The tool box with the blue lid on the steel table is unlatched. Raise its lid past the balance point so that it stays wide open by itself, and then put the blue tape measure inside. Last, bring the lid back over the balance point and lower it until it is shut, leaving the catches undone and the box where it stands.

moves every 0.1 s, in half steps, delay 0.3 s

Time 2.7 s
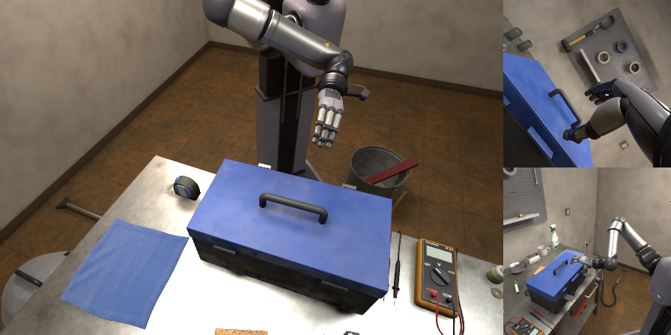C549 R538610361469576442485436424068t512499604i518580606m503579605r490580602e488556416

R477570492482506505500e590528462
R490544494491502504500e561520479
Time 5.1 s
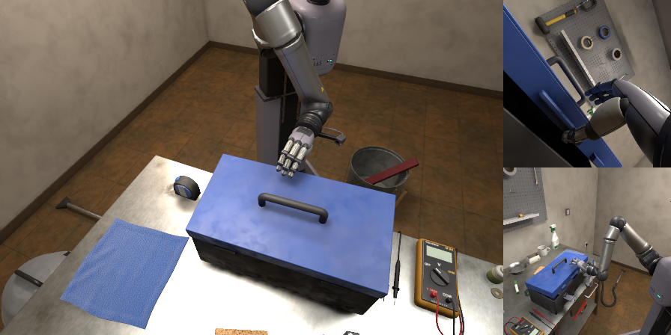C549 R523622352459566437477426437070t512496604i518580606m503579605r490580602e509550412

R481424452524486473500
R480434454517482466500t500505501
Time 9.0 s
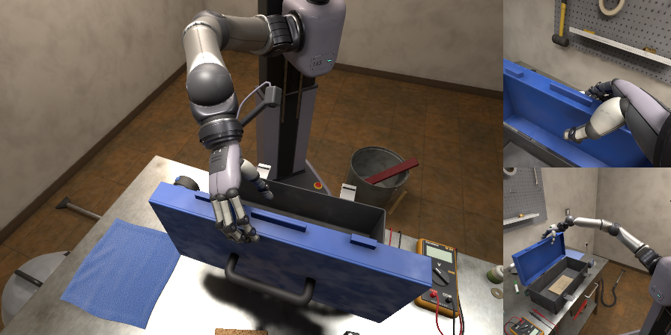C549 R504590303550581471466487407068t512499604i518580606m503579605r490580602e479569412

R496516476488504523500
R497514479491504518500i500497500
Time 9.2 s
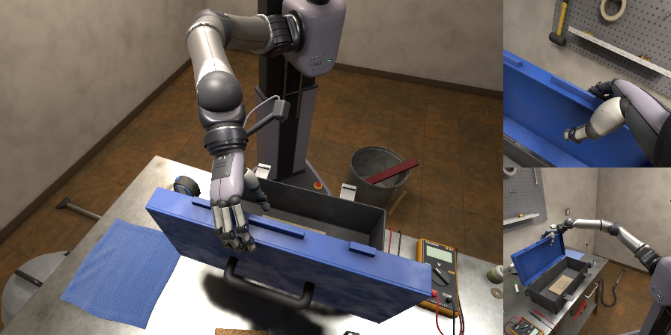C549 R503592301540585466467478408068t512499604i518581605m503579605r490580602e481568411

R497512482494504513500
R499510487496504510500
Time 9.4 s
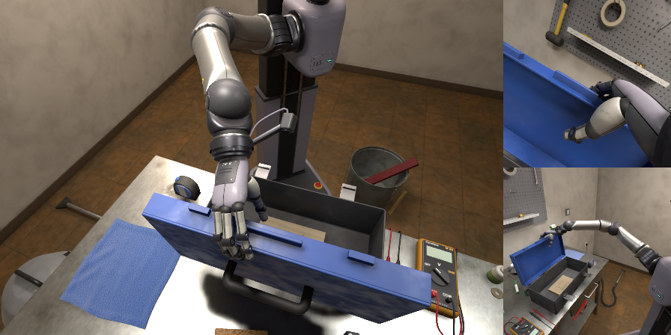C549 R502594298530587460467470410068t512499604i518581605m503579605r490580602e483567411

R500506493497502505500i500496501
R499502494
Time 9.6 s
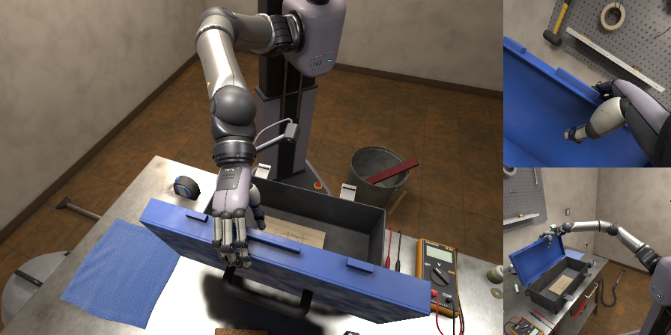C549 R501595296525587457468466412068t512499604i518581605m503580605r490580602e485567409

R499502494
R500502496i500495501
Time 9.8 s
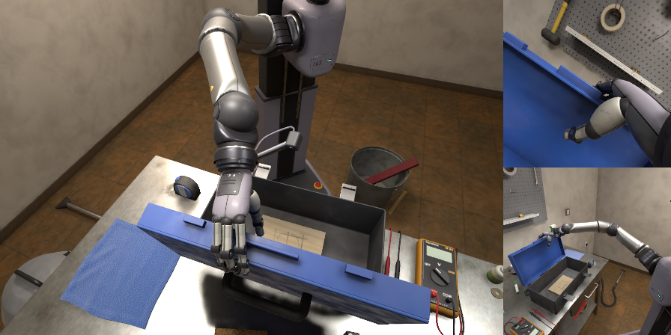C549 R501597294521587456468463412068t512499604i517581605m503580605r490580602e487567408

R500502496
R500500496
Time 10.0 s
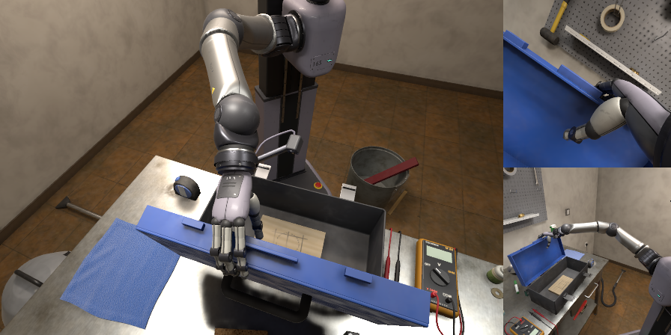C549 R500597293520587455469462413068t512499604i517581605m503580605r490580602e487567408

R499494494499500502500
R500484493496500502500
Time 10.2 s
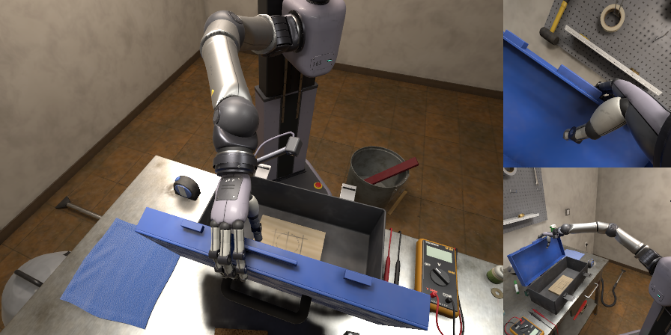C549 R500597292520587455469462413068t512499604i517581605m503580605r490580602e488568407

R500468496492500502500
R500454500491500504500i500502500
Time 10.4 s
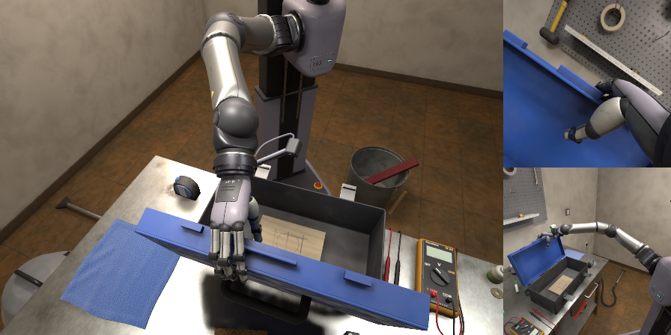C549 R500597292520587455469462413067t512499604i517579605m503580605r490580602e488569407

R500452507491500504500
R502460511i500503499
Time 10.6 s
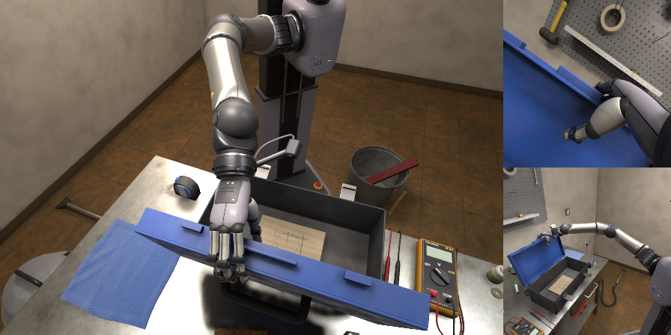C549 R500597291520587455469462413066t512499604i517577606m503580605r490580602e489569406

R504476509
R503488507i500501500
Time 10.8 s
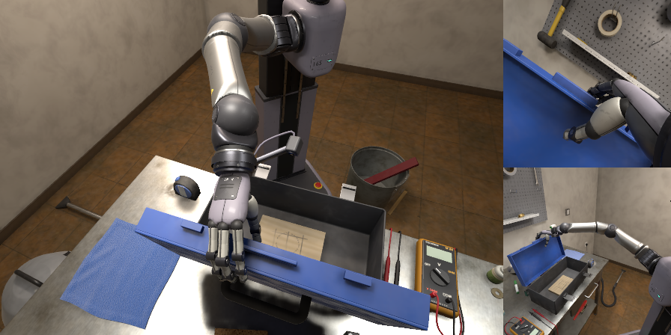C549 R500593290519586452469459414066t512499604i517577606m503580605r490580602e489568406

hold
hold
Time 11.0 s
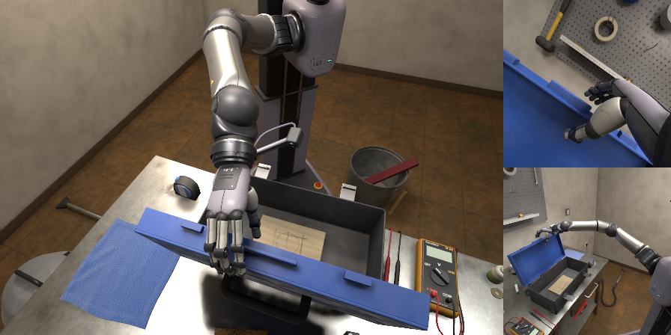C549 R500589291518585450470457415067t512499604i517579606m503580605r490580602e489566407

hold
R506482513t500506500i500496500m500495500r500495500
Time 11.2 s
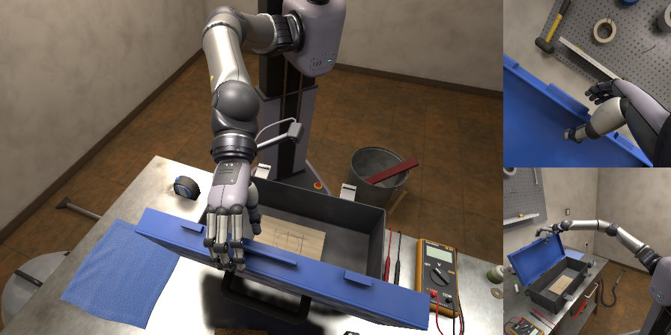C549 R500588291518585450470456415068t512499604i517580605m503580605r490580602e489566408

R509468531
R499468566506502502500i500496500m500495500r500495500e456464550
R483482598514502504500i500501500m500499500
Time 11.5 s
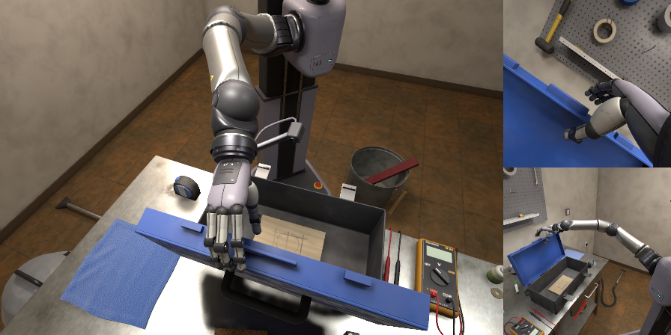C549 R500588291518585450470456415068t512499604i517580606m503580605r490580602e489566408

R465502622522504507500t501508500i500497500m500498500
R458518630523504508500t501500500i500498500m500499500
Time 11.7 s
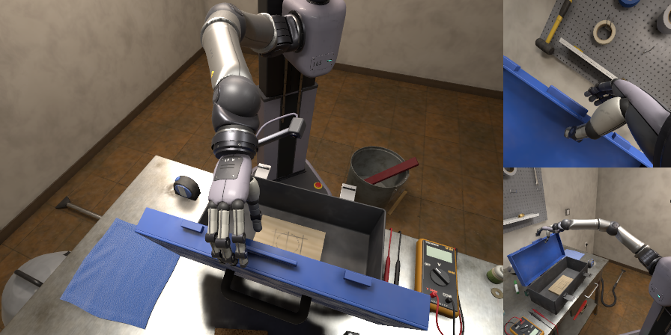C549 R501586293518585450470456415060t512503604i517577606m503576605r490577602e488564410

R460526619523502508500t500504500m500498500e411524576
R467528605522502507500t500496500m499500500e403590545
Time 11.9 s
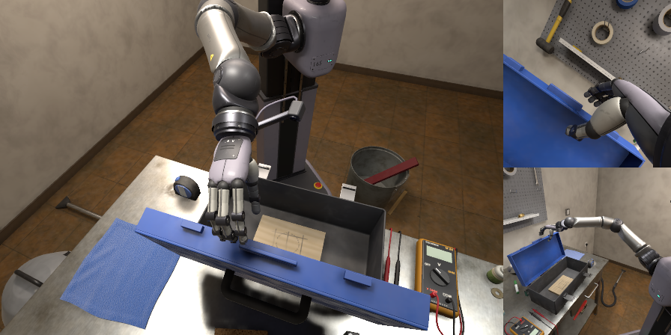C549 R499584301517586453469459414058t512505604i517576606m503574605r490575602e482560416

R467528593522502507500m500501500e409638520
R455534597522502507500t500497500m500501500e424662516
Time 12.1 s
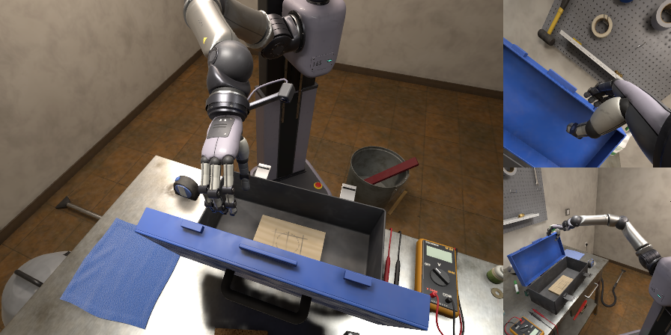C549 R495585313514590458469464412053t513509604i517574606m503574605r490574602e475558424

R443544608523504508500
R434556615523504508500
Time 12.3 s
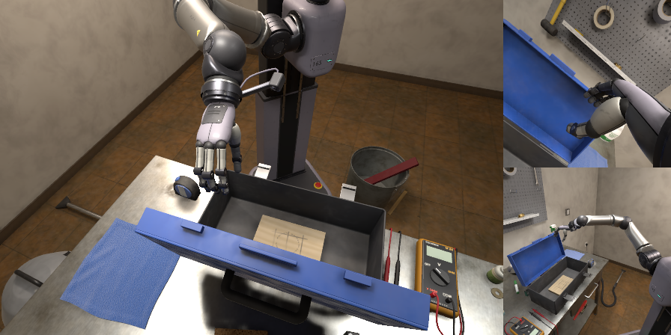C549 R492588323512593464470469410053t513508604i517574606m503573605r490574602e466563429

R429566612523504508500e475640539
R423576603525504506500e481614556
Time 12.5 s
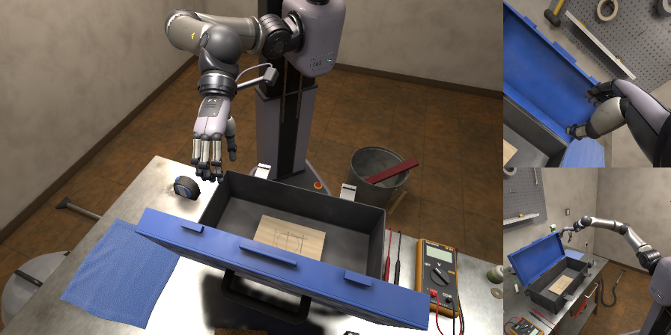C549 R489591331510595470470474408056t513505604i517574606m503574605r490574602e459578430

R417582597523504508500e484590570
R413586592522504507500
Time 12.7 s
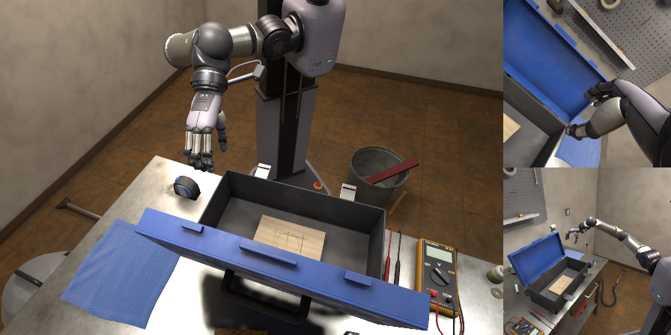C549 R483595341508597476469479407056t513505604i517574606m503574605r490574602e455593432

R417588587519504507500
R422594578519504507500
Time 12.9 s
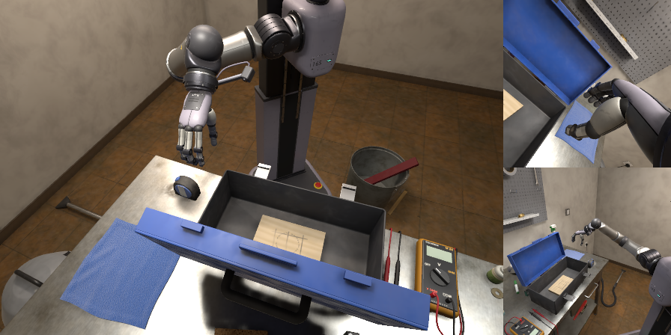C549 R477602351506598482469485406056t513505604i517574606m503574605r490574602e453604437

R430598569517502506500
R448604552514502504500
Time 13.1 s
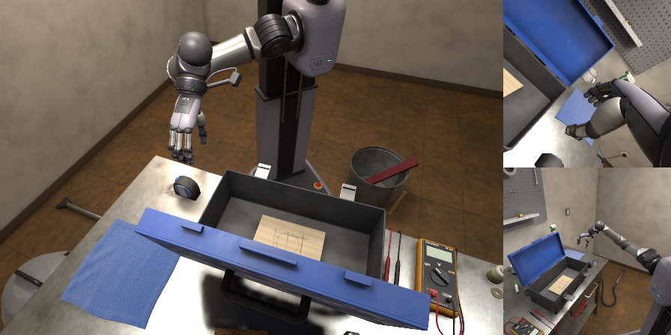C549 R469610359504599488468490406056t513505604i517574606m503574605r490574602e452612443

R466606535e519554559
R484592518e518542542
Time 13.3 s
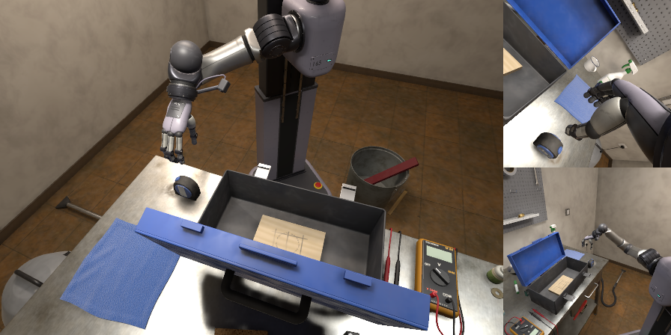C549 R461618367502600493467494406056t513505604i517574606m503574605r490574602e452620450

R496574507502500501500e515532533
R502548501e508516517
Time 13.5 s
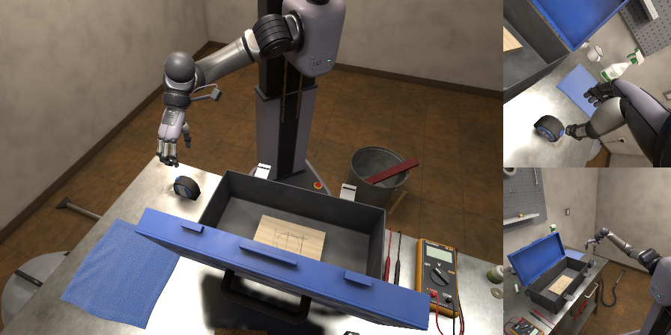C549 R456627372500600498466498406056t513505604i517574606m503574605r490574602e454625457

R502528501
hold
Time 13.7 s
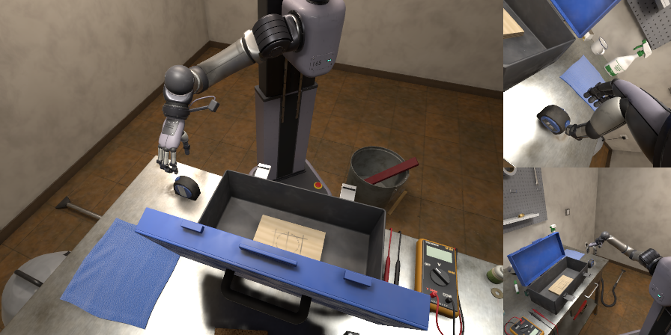C549 R453637374500600499466499406056t513505604i517574606m503574605r490574602e455630461

hold
hold
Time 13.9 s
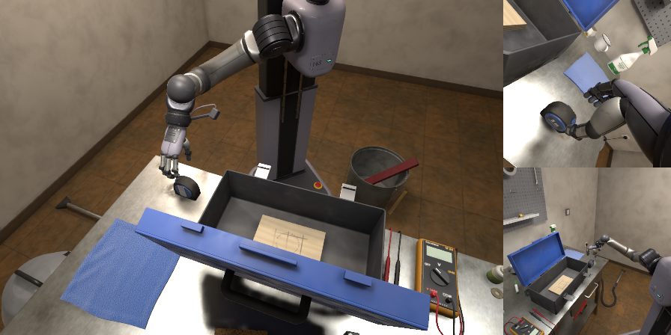C549 R453642374500600500466500406056t513505604i517574606m503574605r490574602e456632463

R503498499
hold
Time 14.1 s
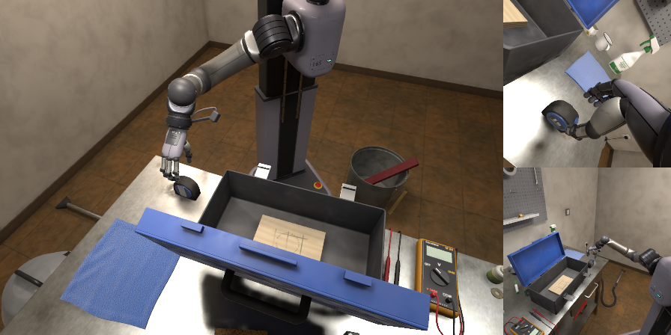C549 R453643374500600500466500406056t513505604i517574606m503574605r490574602e456632464

R504498498
R503498495
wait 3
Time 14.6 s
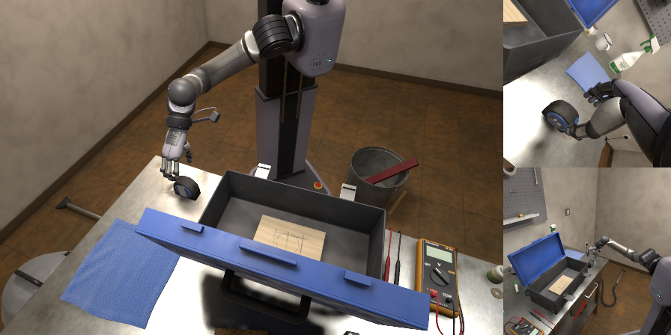C549 R453643374500600500466500406056t513505604i517574606m503574605r490574602e456632464

hold
R502516501t500503500m500499500r500498500
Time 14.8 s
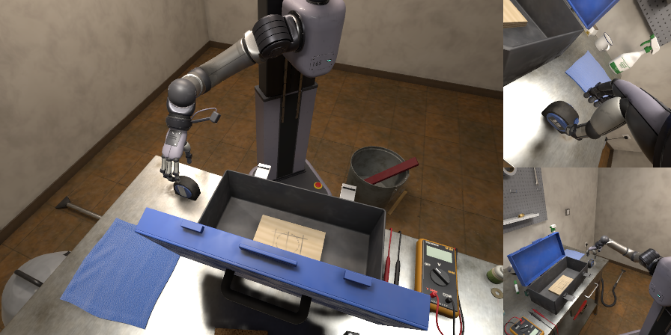C549 R453643374500600500466500406056t513505604i517574606m503574605r490574602e456632463

R502536501t500511500i500495500m500497500
R502554501500502500500t500503500i500499500m500499500r500498500
R503562499t500511500i500494500m500496500
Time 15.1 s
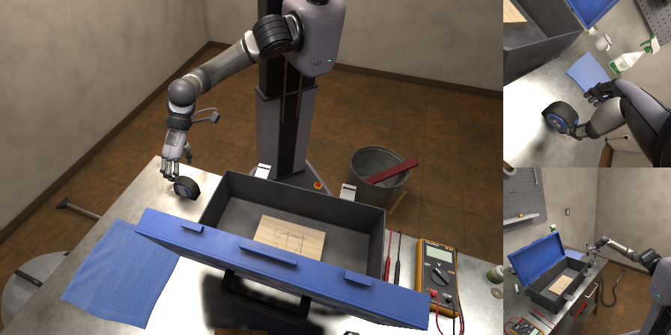C549 R453643374500600500466500406056t513505604i517574606m503574605r490574602e456632463

R502562501500502500500t500495500i500500499m500499500e501498522
R502556501e497494519
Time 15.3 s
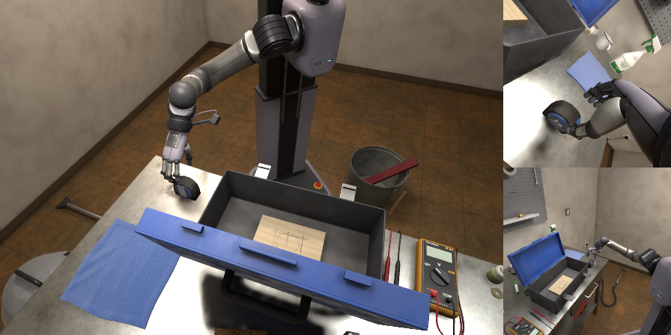C549 R453646374500600500466500406052t513508605i517573606m503573605r490573602e457633464

R502540501500502500500i500502500m500501500e496492514
R503524499e496492507
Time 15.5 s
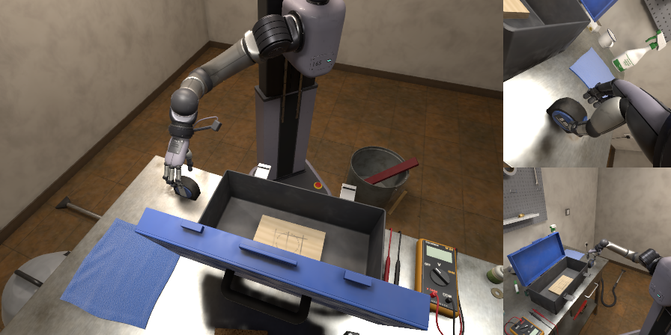C549 R453652374500600500465500406047t513512605i517571606m503572605r490572602e457634466

R503510499
hold
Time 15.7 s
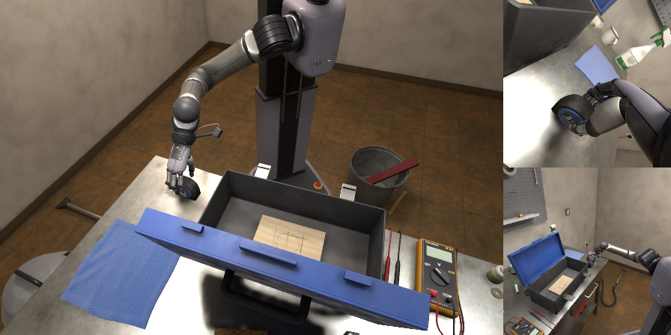C549 R453657374500600500465500406048t513510605i517570605m503571605r490572602e457633468

hold
hold
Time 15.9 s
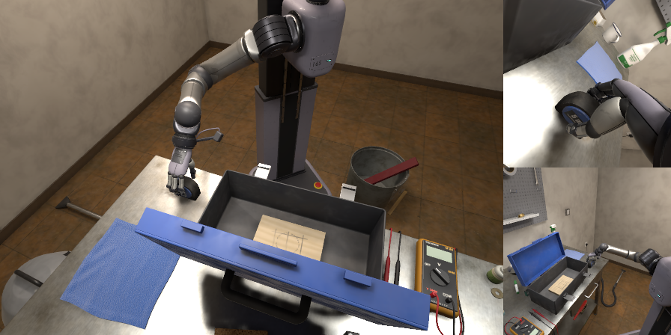C549 R453660374500600500464500407051t513507605i517571605m503571605r490572602e457632469

Rt500505500i500495500m500495500r500495500
hold
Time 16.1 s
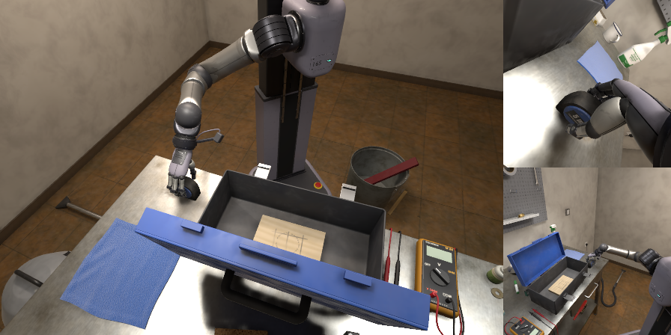C549 R453660374500600500464500407052t513507605i517571605m503571605r490572602e457632469

Rt500505500i500495500m500495500r500495500
Rt500504500i500495500m500495500r500495500
Rt500504500i500495500m500495500r500495500
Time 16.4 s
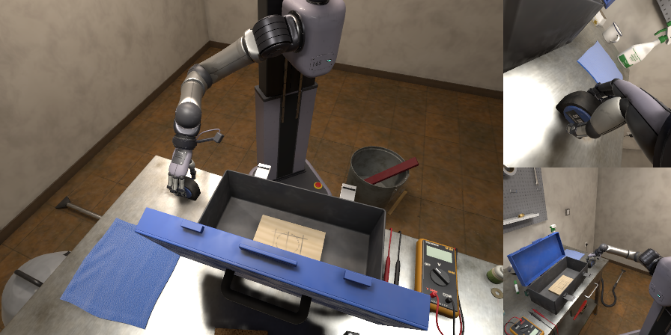C549 R453660374500600500464500407047t513509605i517569605m503569605r490570602e457632469

Rt500504500i500498500m500495500r500495500
Rt500504500i500501500m500495500r500495500
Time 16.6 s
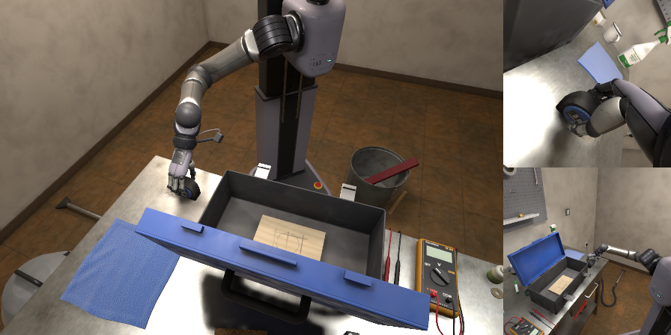C549 R453660374500600500464500407042t513512605i517566605m503566605r490567602e457632469

Rt500504500m500499500r500495500
Rt500504500r500495500
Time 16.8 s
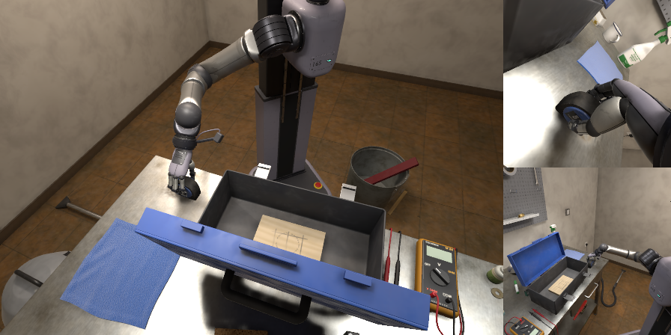C549 R453660374500600500464500407037t513514605i517564605m503563605r490564602e457632469

Rt500504500m500501500r500495500
Rt500505500r500500499
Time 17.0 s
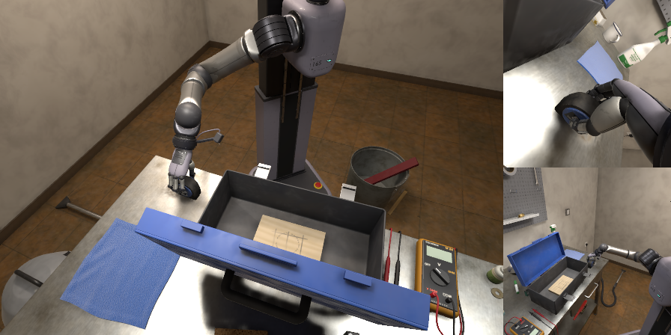C549 R453660374500600500464500407034t513516605i517564605m503561606r490561602e457632469

Rt500508498i500495499m500497499r500498499
Rt501518495i500489498m500494498r500496499
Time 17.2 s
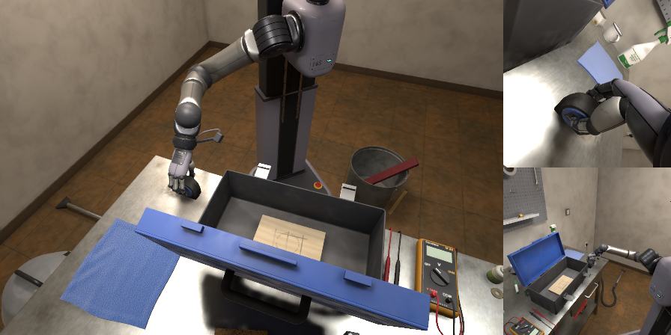C549 R453660374500600500464500407033t513518605i517565605m503562605r490559603e457632469

Rt502524491i500485497m500492497r500496499
Ri500488498m500492498
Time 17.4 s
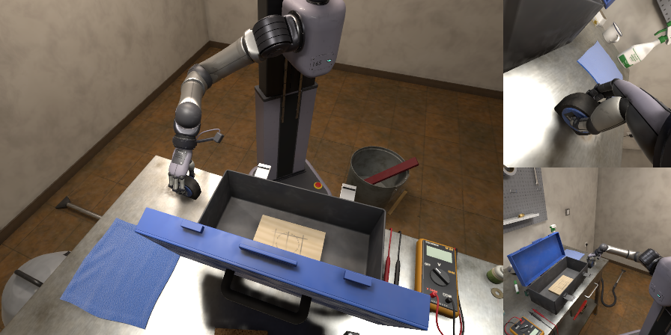C549 R453660374500600500464500407032t513519605i517565605m503562605r489559602e457632469

Rt501523492i500487497m500491498r501496499
hold
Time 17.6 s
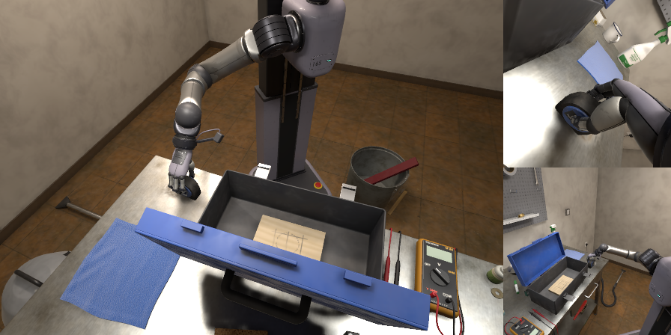C549 R453660374500600500464500407027t514521604i517562605m503561605r489559602e457632469

hold
Rr500496499
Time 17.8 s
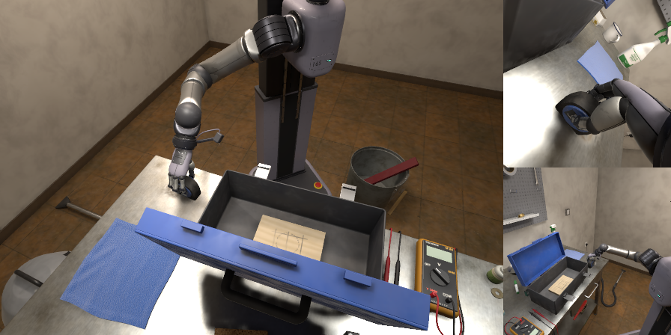C549 R453660374500600500464500407026t514522604i518562605m503560605r489559602e457632469

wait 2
R502474501
R502444501
R503406499
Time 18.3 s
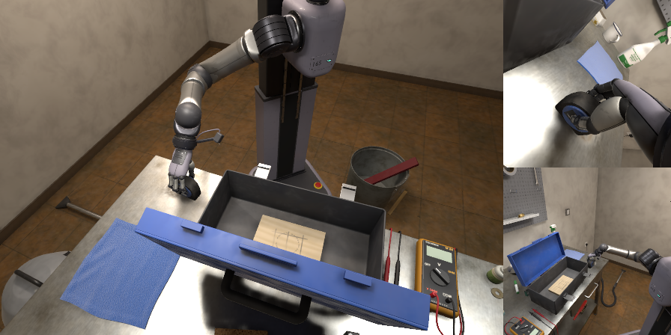C549 R453660374500600500464500407026t514522604i518561605m503560605r489559602e457632469

R503382499e484472466
R503366499e485468457
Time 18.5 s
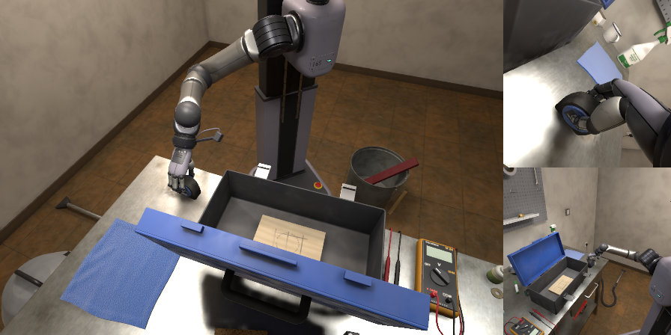C549 R453658374500600500464500407026t514522604i518561605m503560605r489559602e456632469

R508364498e484460447
R528370485t499523492m501492497e482450439
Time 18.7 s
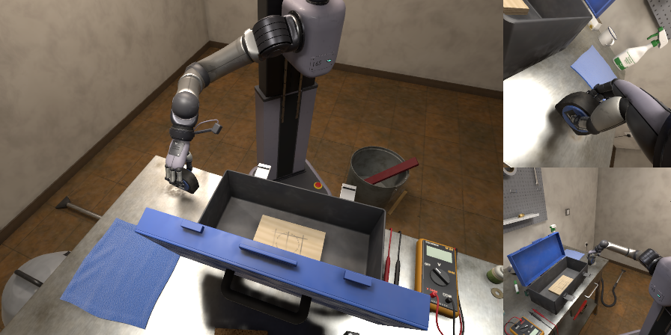C549 R453650374500600500464500407026t514522604i518561605m503560605r489558602e455630468

R555386469
R591420449
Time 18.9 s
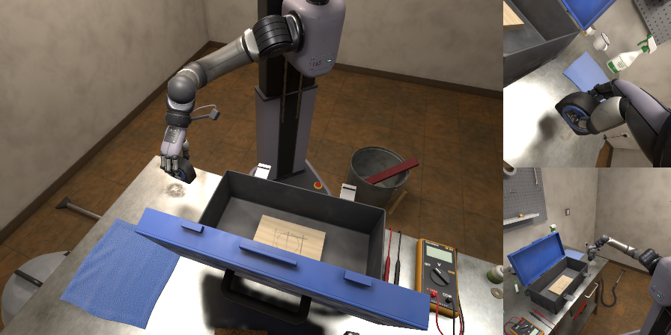C549 R453638374500600500464500407026t514522604i518561605m503560605r489558602e454627464

R618456433
R634482424
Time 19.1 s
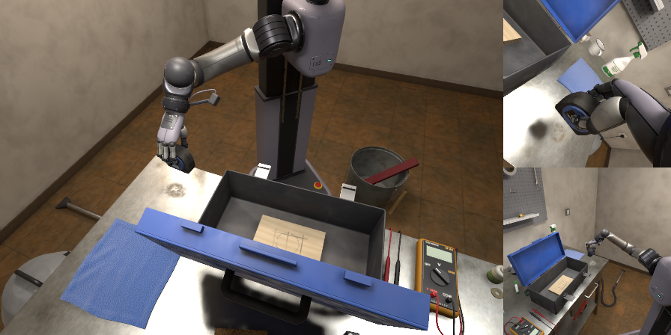C549 R456626372500600500464500407026t514522604i518561605m503560605r489558602e452623459

R637494421
R639498422
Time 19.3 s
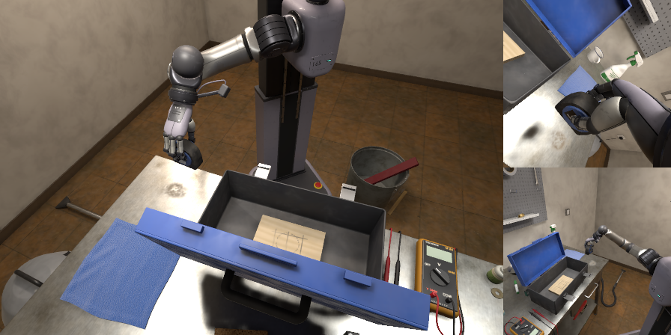C549 R464620367500600500464500407026t514522604i518561605m503560605r489559602e451617452

R641498423
R642498422
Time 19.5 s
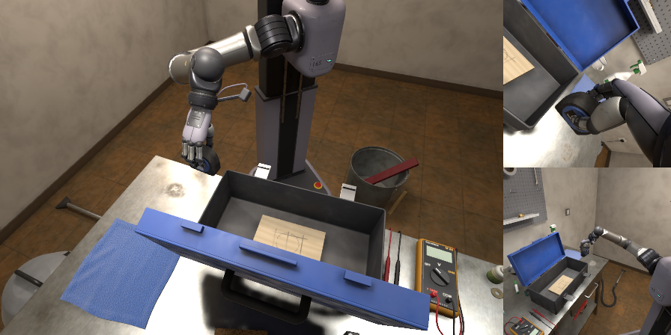C549 R476619360500600500464500407026t514522604i518561605m503560605r489559602e451609444

R640498421
R640498421
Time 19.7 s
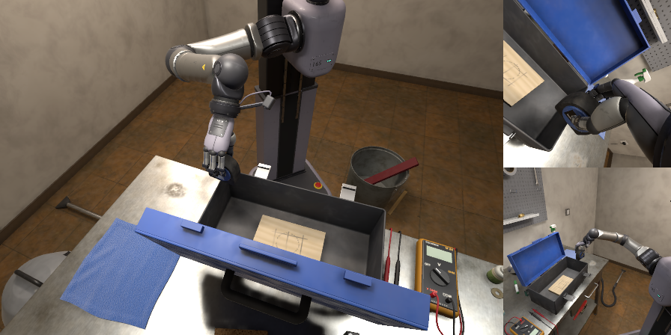C549 R489619353500600500464500407026t514522604i518561605m503560605r489559602e453599436

R639498422
R639498422
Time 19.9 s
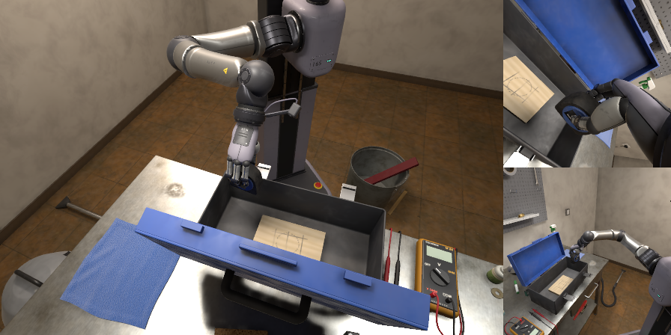C549 R501619346500600501464500407026t514522604i518561605m503560605r489559602e458589427

R640498421e636472423
R639500422e644492430
